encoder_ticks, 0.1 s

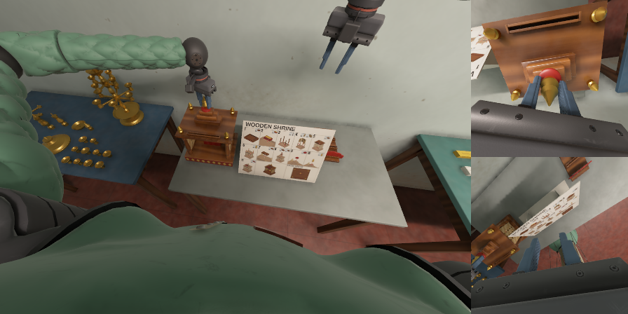R joints 111 52 -98 121 -75 91 91, 639 -195 1330, 0 0 -100, -38 -92 0, 36. L joints 91 55 -100 119 86 -82 43, 667 233 1110, 0 0 -100, 37 93 -1, 31. Torso joints 847. Base. Head 9 59. Camera 131 11 1590, 51 8 -86, 16 -99 0
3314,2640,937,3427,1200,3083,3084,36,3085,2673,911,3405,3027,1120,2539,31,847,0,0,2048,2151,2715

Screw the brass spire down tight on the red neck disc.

3313,2640,936,3428,1198,3082,3084,36,3088,2671,906,3404,3028,1122,2232,0,848,0,0,2048,2151,2715
